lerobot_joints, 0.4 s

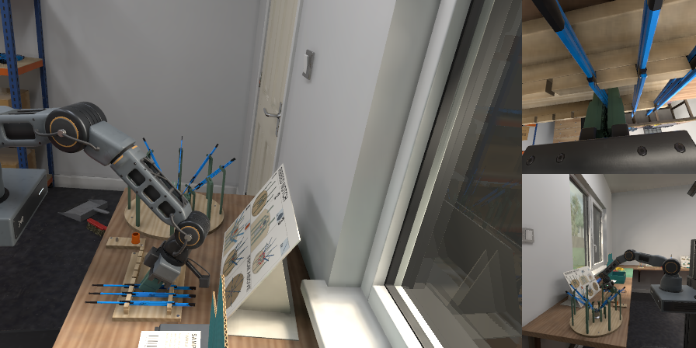R joints 23 70 62 -9 78 -14, 501 -221 22, -50 4 -86, -9 -100 0, 3. Torso joints 511. Base. Camera 528 -1009 664, 24 89 -38, 97 -21 13
{"j1.pos": 23.2, "j2.pos": 69.5, "j3.pos": 61.6, "j4.pos": -9.3, "j5.pos": 78.0, "j6.pos": -13.9, "grip.pos": 4, "t1.pos": 510.6, "forward.pos": 0.0, "left.pos": 0.0, "turn_left.pos": 0.0}

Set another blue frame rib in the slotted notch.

{"j1.pos": 23.2, "j2.pos": 69.2, "j3.pos": 61.8, "j4.pos": -9.3, "j5.pos": 78.1, "j6.pos": -13.9, "grip.pos": 0, "t1.pos": 510.6, "forward.pos": 0.1, "left.pos": 0.0, "turn_left.pos": 0.0}
